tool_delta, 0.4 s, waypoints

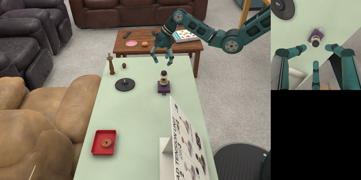R 104 649 996, 1 100 0, 100 -1 3, 60, tips 0 -38 152, 33 19 153, -33 19 153. Base. Camera 844, -5 65 76, 100 7 0

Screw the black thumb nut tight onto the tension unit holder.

done
